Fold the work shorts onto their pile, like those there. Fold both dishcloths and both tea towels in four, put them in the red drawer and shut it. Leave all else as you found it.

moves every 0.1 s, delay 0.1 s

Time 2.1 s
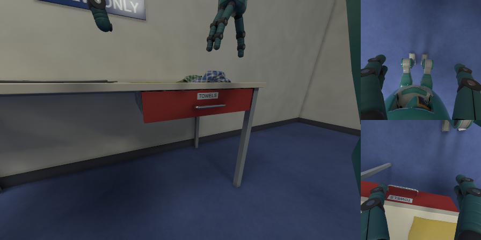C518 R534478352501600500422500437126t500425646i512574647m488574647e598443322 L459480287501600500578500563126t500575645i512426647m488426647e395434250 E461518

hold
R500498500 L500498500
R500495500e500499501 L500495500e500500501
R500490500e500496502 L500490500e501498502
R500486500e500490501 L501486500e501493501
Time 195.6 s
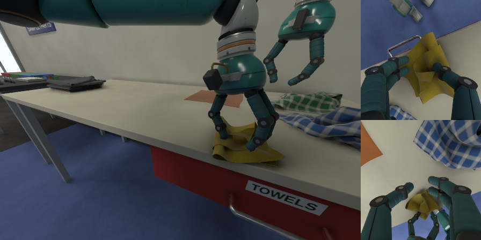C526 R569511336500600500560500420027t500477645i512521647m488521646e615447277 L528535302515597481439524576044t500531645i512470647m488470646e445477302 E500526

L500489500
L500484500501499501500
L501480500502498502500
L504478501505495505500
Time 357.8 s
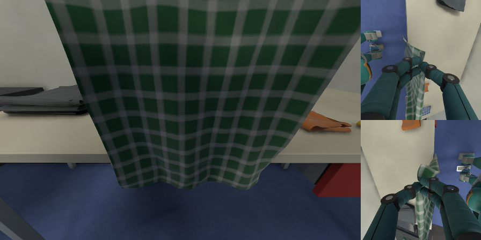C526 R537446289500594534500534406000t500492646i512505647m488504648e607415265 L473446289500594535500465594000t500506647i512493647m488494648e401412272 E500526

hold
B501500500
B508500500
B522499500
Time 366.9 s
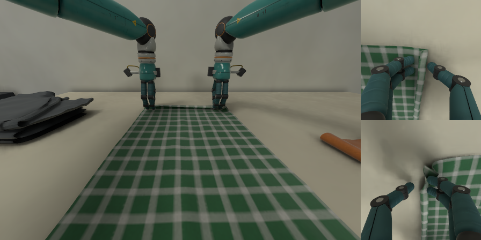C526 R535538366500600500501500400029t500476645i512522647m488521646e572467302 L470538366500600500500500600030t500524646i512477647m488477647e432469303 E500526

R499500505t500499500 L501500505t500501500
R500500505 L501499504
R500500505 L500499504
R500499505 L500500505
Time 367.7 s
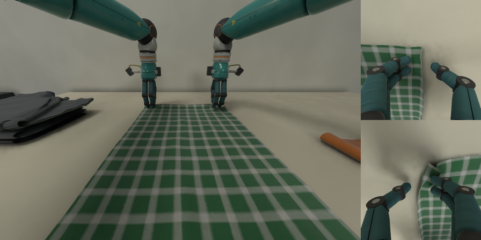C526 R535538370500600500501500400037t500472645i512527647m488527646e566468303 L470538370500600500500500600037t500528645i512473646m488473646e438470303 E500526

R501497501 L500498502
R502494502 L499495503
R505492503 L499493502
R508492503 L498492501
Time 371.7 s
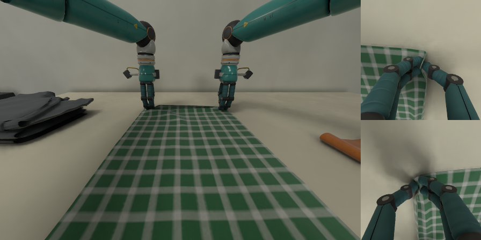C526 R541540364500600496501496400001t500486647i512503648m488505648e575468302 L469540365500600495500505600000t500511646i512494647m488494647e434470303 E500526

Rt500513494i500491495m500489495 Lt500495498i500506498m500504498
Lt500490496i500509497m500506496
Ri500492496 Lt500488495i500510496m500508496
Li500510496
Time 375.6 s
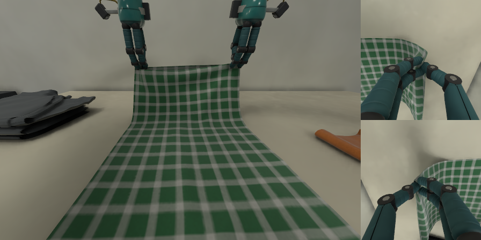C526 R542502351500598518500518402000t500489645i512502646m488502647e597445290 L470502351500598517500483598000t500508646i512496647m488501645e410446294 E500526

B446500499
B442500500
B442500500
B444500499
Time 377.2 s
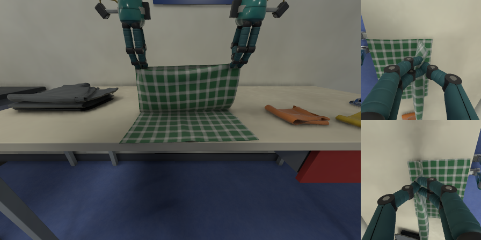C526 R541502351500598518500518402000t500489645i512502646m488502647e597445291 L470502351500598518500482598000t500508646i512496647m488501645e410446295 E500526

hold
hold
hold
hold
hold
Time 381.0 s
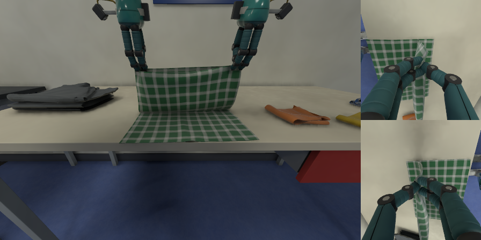C526 R541503348500598522500522402000t500489645i512502646m488502647e599445289 L470503347500598522500478598000t500508646i512496647m488501644e408446294 E500526

R500516477507500500500 L501516476507500500500
R500516477507499501500 L501517477507499500500
R501517478507499501500 L501517478507499500500
R501519479507500500500 L501518479507500500500
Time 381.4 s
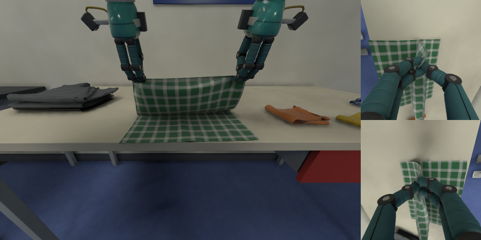C526 R542511337499594534501534406000t500489645i512502646m488502647e608447284 L470511336500594534499466594000t500508646i512496647m488501644e401448291 E500526

R500520479507500500500 L500519480507500500500
R500520480507500500500 L500520480507500500500
R501521481507500500500 L501522481507500500500
R501522482507500500500e504509498 L501523482508500500500e500510502
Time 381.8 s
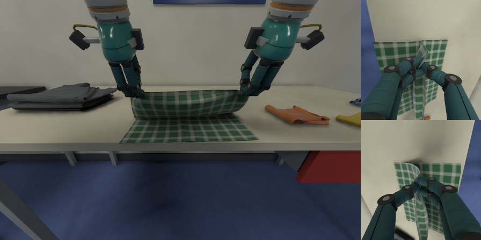C526 R542520328500590544501544410000t500489645i512502646m488502647e612452281 L470520327499590544499456590000t500508646i512496647m488501644e398452291 E500526

R501523483508500500500 L501522483508500500500
R500523484508500500500 L500522483508500500500m500502499
R500524484507501500500 L499524484508500500500
R500523485507500500500 L500523486507501500500
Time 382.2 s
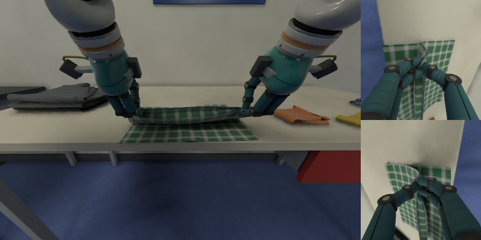C526 R542529322500584554501554416000t500489645i512502646m488502647e613456281 L471529321500584554499446584000t500508646i512496647m488501644e399457292 E500526

R500518489506500500500 L501518489505500500500
R500512493504500500500 L500512493504500500500
R500506497502500500500 L500506497
hold
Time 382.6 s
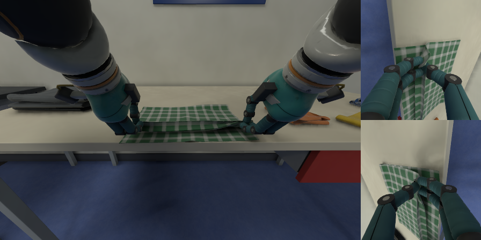C526 R542536317500580560501560420000t500489645i512502646m488502647e613465282 L471536317500580560499440580000t500508646i512496647m488502644e401466293 E500526

R500500500 L500500500
hold
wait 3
R500500501495500500500t500509496i500493497m500493496e499491501 L500500501495500500500i500509496m500501499
R500500501490500500500t500502498i500502499m500502498 L500500502490500500500t500499498i500501498m500493501e499488499
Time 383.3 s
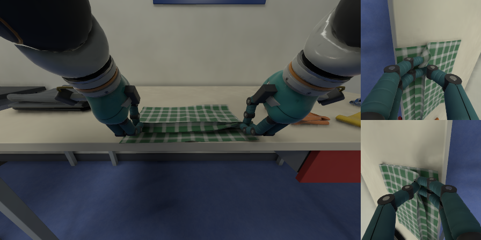C526 R542536317500582558501558418000t500489645i512502646m488502647e612463282 L471536317500582558499442582000t500508646i512496647m488502644e400465293 E500526

R500499502489500500500t500492500i500515500m500515500 L499500502489500500500t500510499i500488499m500484502
R500500502488500500500t500486500i500520500m500520500 L499500501488500500500t500517500i500481499m500478502
R500500501488500500500i500519501m500519501 L500500501488500500500t500516501i500481500m500481502
R500500501488500500500m500511500 L500500501488500500500t500509501i500489501
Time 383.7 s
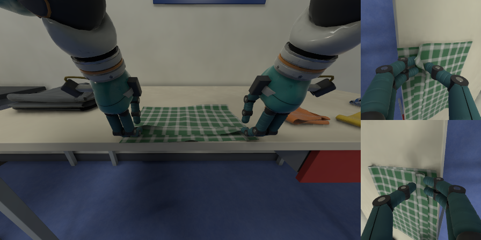C526 R542536318500591542500542409024t500478645i512519646m488519647e612459283 L471536317500591542499458591024t500522645i512480646m488482646e399460292 E500526

R500500501488500500500m500505500 L500500501488500500500t500503500
R500500501489500500500 L500500501489500500500i500499500
R499500501489499500500 L500500501488500500500
R499500501489499500500 L500500501489500500500
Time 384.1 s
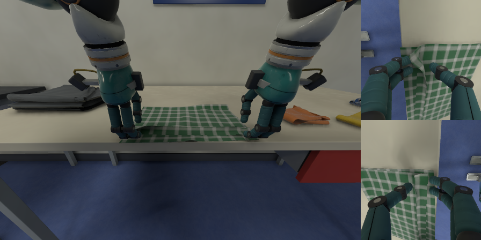C526 R542537318500596528500528404032t500475645i512524647m488524647e611457283 L470536317500596528499472596031t500525645i512476647m488477647e399459292 E500526

R500500500493500500500 L500500500494500500500
L500501500498500500500
hold
hold
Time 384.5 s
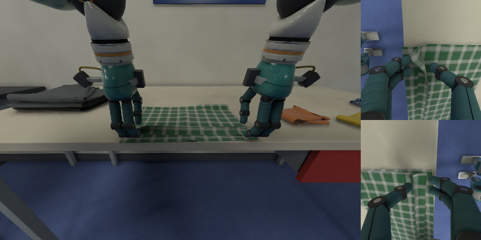C526 R542536318500598520501520402032t500475645i512524647m488524647e610457284 L471537317500598520500480598031t500525645i512476646m488477647e400459293 E500526

R499500503497500500500 L501500503497500500500
R497500506493500500500e492497506 L502499506493500500500
R495500509489500500500 L503498508488500500500
R494500510485500500500 L505498510485500500500
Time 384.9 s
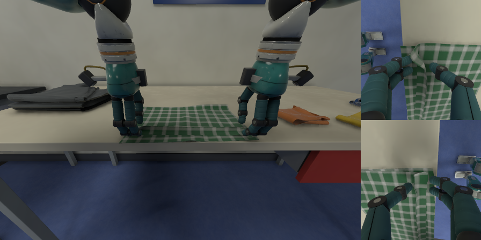C526 R541537320500600510501510400032t500475645i512524647m488524647e607457287 L471536319500600509499491600031t500525645i512476646m488477647e402459294 E500526

R494500509484500500500 L507500509484500500500
R493500508485500500500 L507501507485500500500
R492502506485500500500 L507502505485500500500
R492503504485500500500 L507503504485500500500
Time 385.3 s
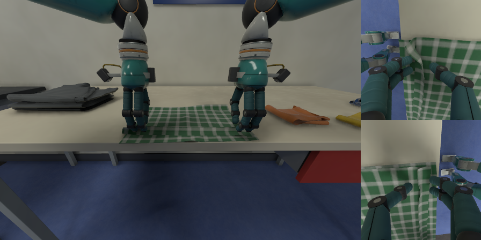C526 R538537322500599488501488401032t500475645i512524647m488524647e601459291 L474536322500599488499512599031t500525645i512476646m488477647e407461296 E500526

R495502499489500500500 L505502500489500500500
R498501494493500500500 L502501494493500500500
R500500490496500500500 L500500489497500500500
R500499487 L500499487498500500500e496496499
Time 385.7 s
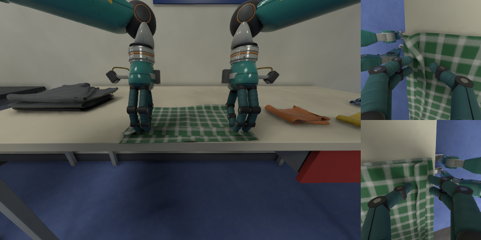C526 R536538320500596473501473404032t500475645i512524647m488524647e595462294 L476537319500596473500527596031t500525645i512476646m488477647e413465298 E500526

R500498486 L500498487
R501497487 L500496488
R501495488503500500500 L500495488503500500500
R500495488505500500500e508490494 L500496487506500500500
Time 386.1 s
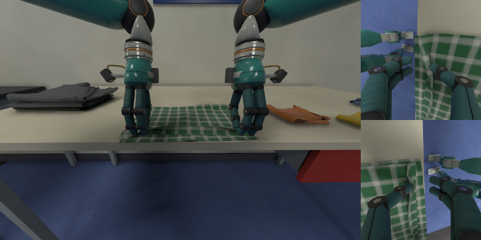C526 R536536314500597474501474403032t500475645i512524647m488524647e599460292 L476535314500597474500526597031t500525645i512476646m488477647e410462298 E500526

R500497487506500500500 L500497487507500500500
R500499486507500500500 L500498487507500500500
R500501486507500500500 L500501486506499500500
R500500487507500500500 L501501487506500500500
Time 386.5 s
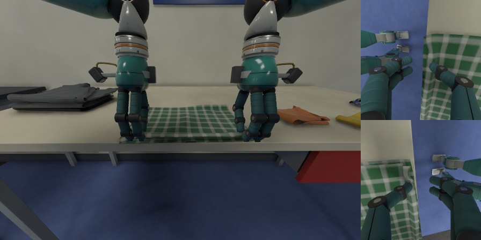C526 R536536308500599485501485401032t500475645i512524647m488524647e602457290 L476535308500599484499516599031t500525645i512476646m488477647e406460296 E500526

R500500489506500500500 L500500489507500500500
R500498492506500500500 L500497491507500500500
R501492494506500500500 L500492494506500500500
R501488495506500500500 L500488496506500500500
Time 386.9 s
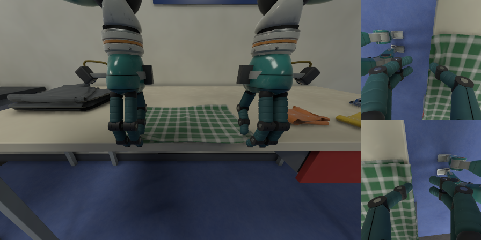C526 R536534305500600494501494400032t500475645i512524647m488524647e605455287 L476534304500600495499505600031t500525645i512476646m488477647e404457295 E500526

R500489497505500500500 L500489497505500500500
R499492499503500500500 L500492498503500500500
R500496500 L500496500
hold
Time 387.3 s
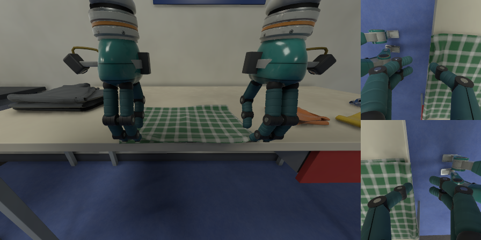C526 R536531304500600500501500400032t500475645i512524647m488524647e606453286 L476530304500600500499500600031t500525645i512476646m488477647e404455294 E500526

hold
hold
B501502497
B502506487
B505512473
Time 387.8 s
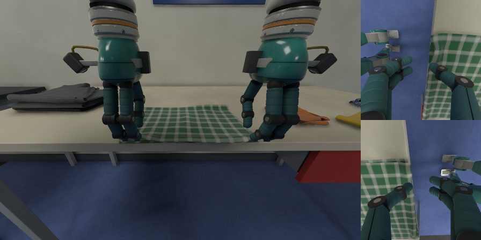C526 R536531304500600500501500400032t500475645i512524647m488524647e606453285 L476530304500600500499500600031t500525645i512476646m488477647e404455295 E500526

B507519459
B509524447
B511528438
B513531433
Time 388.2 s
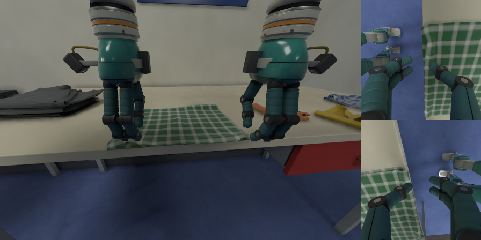C526 R536531304500600500501500400032t500475645i512524647m488524647e607453284 L476530304500600500499500600031t500525645i512476646m488477647e404455297 E500526

B513532429
B513532428
B513531431
B512529436
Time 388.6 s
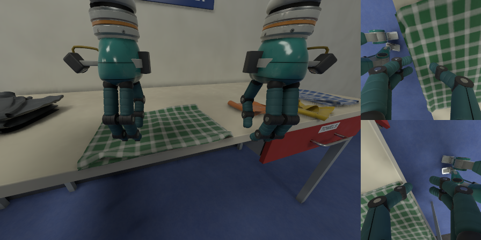C526 R537531304500600500501500400032t500475645i512524647m488524647e607453286 L476530304500600500499500600031t500525645i512476646m488477647e404455294 E500526

B510525445
B508520455
B506514468
B503508482
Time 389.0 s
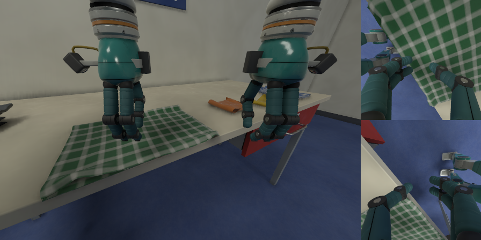C526 R537531304500600500501500400032t500475645i512524647m488524647e607453286 L476530304500600500499500600031t500525645i512476646m488477647e404455294 E500526

hold
hold
R498498502500504500500 L503497507500504500500 B500500500
R494495505500508500500 L505495516500508500500
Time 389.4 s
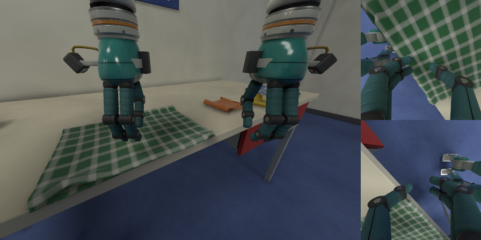C526 R536530304500600500500500400032t500475645i512524647m488524647e606453286 L476530304500600500500500600031t500525645i512476646m488477647e404455294 E500526

R491493508500512500500 L506494525500512500500
R489492510500515500500 L509492531500515500500
R488492511500516500500 L510491534500516500500
R488493511500516500500 L510493534500517500500
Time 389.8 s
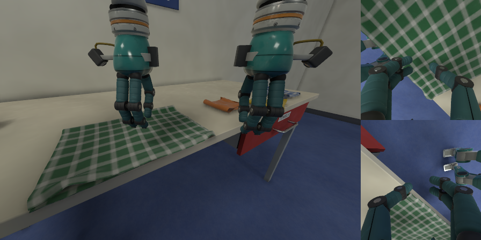C526 R532527308500600500480500402032t500475645i512524647m488524647e602452289 L480527316500600500520500598031t500525645i512476646m488477647e409455297 E500526

R489495511500517500500 L510496533501517500500
R489497511500517500500 L509497533501517500500
R489499511500517500500 L509498532500517500500
R488500511500517501500 L510500532500517501500
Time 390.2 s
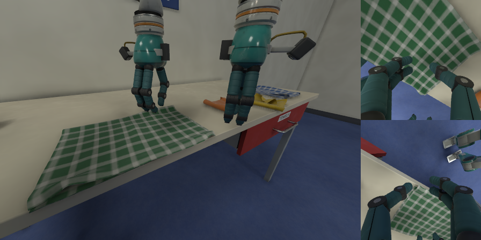C526 R527525313500600500456500410032t500475645i512524647m488524647e597452293 L484525331500600500544500590031t500525645i512476646m488477647e418457300 E500526

R489501510499516501500 L510502532500517501500
R489502510499516501500 L509502532500517501500
R489504510499517501500e488501506 L509504532499517501500
R490505510499517501500e490501505 L509505531499516501500
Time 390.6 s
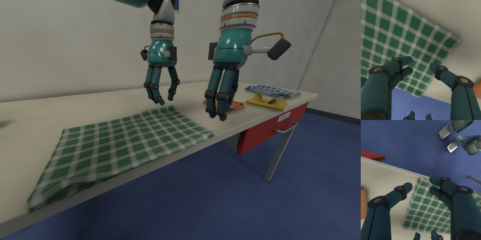C526 R523526317499600499437499423032t500475645i512524647m488524647e593453295 L487525343499600499564502577031t500525645i512476646m488477647e427459302 E500526

R490507511499516501500e490503505 L509506531500516501500
R490507510499516501500 L509507530500516501500
R492506507500512501500 L507506523500513501500
R495505504500508501500 L504505515501508500500
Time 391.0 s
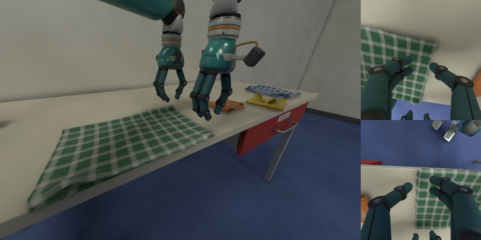C526 R518529322497600498419497442032t500475645i512524647m488524647e588455297 L492528357497600497581504559031t500525645i512476646m488477647e444463303 E500526

R498503502 L501502507501504500500
L500501502
hold
hold
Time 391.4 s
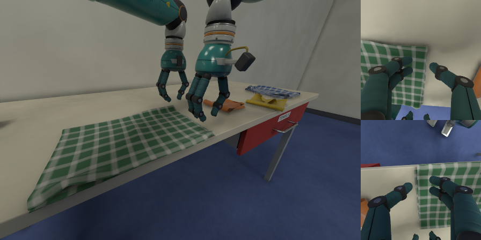C526 R517530323496600498415496448032t500475645i512524647m488524647e587456298 L492529361497600498585504552031t500525645i512476646m488477647e450465303 E500526

R497510500 L498510501500500501500
R495521500 L496520501499500502500
R497526500 L497526500
R499524500 L499524501
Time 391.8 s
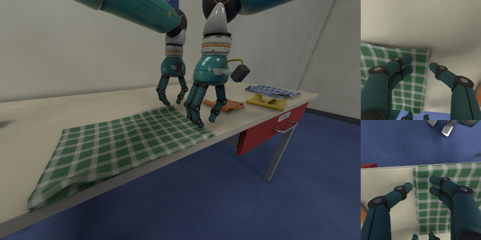C526 R516538323497600498415496447032t500475645i512524647m488524647e585460298 L491537361495600497585506552031t500525645i512476646m488477647e452469302 E500526

R500514500 L500514500
R500505499 L500504500
Rt500499501
R500502500
